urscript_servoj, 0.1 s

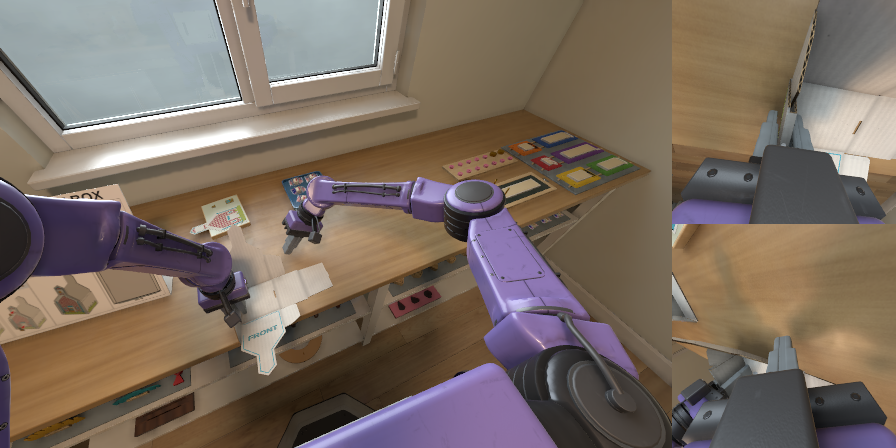R joints 87 28 74 74 -39 -61 42, 569 -30 32, -5 57 -82, 7 -82 -57, 0. L joints 137 -11 14 111 3 -29 34, 438 129 14, 0 1 -100, 8 -100 -1, 19. Torso joints 670. Base. Head -19 49. Camera 121 -26 623, 62 -21 -75, -33 -95 0
servoj([1.5197, 0.4905, 1.2852, 1.2968, -0.6728, -1.0716, 0.7394]) # right
rq_move(255) # right
servoj([2.3945, -0.1937, 0.2406, 1.9446, 0.0462, -0.5055, 0.5863]) # left
rq_move(204) # left
set_torso([0.670])
set_base([0.000, 0.000, 0.0000])
set_head([-0.3314, 0.8523])

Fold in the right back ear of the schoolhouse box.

servoj([1.5174, 0.4931, 1.2644, 1.3685, -0.7197, -1.0085, 0.7744]) # right
servoj([2.3781, -0.2038, 0.2348, 1.9324, 0.0450, -0.5033, 0.5892]) # left
set_torso([0.668])
set_base([0.000, 0.000, -0.0002])
